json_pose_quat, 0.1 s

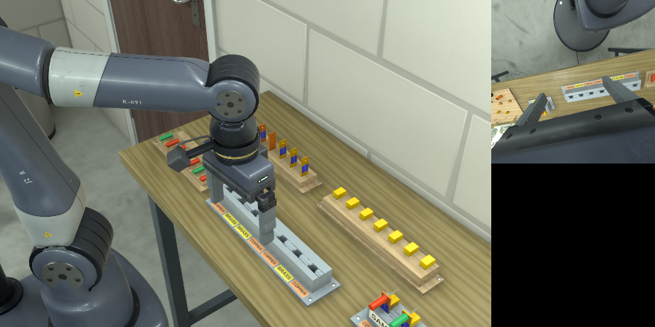R 268 -184 213, 0 0 -100, 0 100 0, 110. Base. Camera -112 -703 827, 47 62 -62, 77 -63 -4
{"arm": {"position": [0.268, -0.184, 0.213], "rotation": [0.000, 0.000, -1.000, 0.000], "gripper": 0.110}, "base": [0.000, 0.000, 0.000]}

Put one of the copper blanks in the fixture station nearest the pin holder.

{"arm": {"position": [0.270, -0.181, 0.212], "rotation": [0.000, -0.013, -1.000, 0.000]}}
